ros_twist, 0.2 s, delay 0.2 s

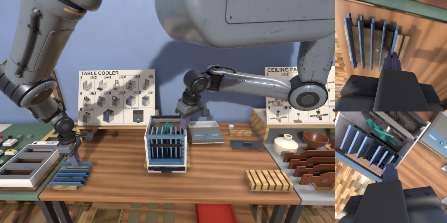R 305 -24 205, 24 9 -97, 36 -93 0, 0. L 451 435 44, 3 -1 -100, 92 -40 3, 3. Base. Camera -309 277 608, 84 -32 -44, -36 -93 -3

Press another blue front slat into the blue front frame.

right_twist: {linear: {x: 0.000, y: 0.000, z: 0.000}, angular: {x: 0.00, y: 0.00, z: 0.00}}
right_gripper: {position: 0.000}
left_twist: {linear: {x: -0.118, y: -0.132, z: 0.083}, angular: {x: -0.28, y: -0.60, z: 0.00}}
left_gripper: {position: 0.000}
cmd_vel: {linear: {x: 0.000, y: 0.000}, angular: {z: 0.00}}
